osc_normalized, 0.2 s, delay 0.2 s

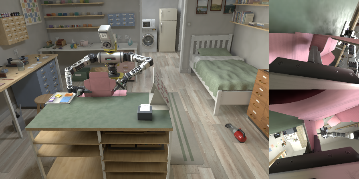R 480 -181 883, 4 99 -16, -100 5 6, 2. L 438 60 868, 8 -70 -71, -6 -71 70, 0. Base. Camera 2218 257 1704, -91 0 -42, 2 100 -3

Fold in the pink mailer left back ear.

[0.000, 0.000, 0.000, 0.000, 0.000, 0.000, 1.00, 0.032, -0.129, -0.005, 0.078, -0.141, 0.022, 1.00, 0.000, 0.000, 0.000]
